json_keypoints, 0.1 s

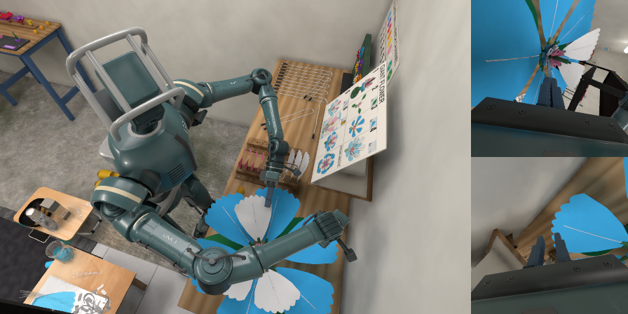R 645 -56 1044, 27 38 -89, -47 -75 -46, 20. L 421 0 1003, 3 -82 -57, 0 -57 82, 1. Base. Camera 453 -434 1877, -19 56 -81, 96 28 -3
{"right": {"points": [611.9, -101.5, 1150.6, 654.4, -41.3, 1053.7, 635.3, -71.6, 1034.9]}, "left": {"points": [417.9, 98.7, 1070.8, 420.9, -6.2, 1011.7, 420.9, 5.9, 994.0]}, "base": [0.0, 0.0, 0.000]}

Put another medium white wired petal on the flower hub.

{"right": {"points": [612.0, -101.6, 1150.5, 654.5, -41.4, 1053.6, 635.4, -71.8, 1034.8]}, "left": {"points": [417.8, 98.6, 1071.0, 420.9, -10.8, 1018.3, 420.9, 10.5, 987.5]}, "base": [-0.1, 0.0, 0.000]}
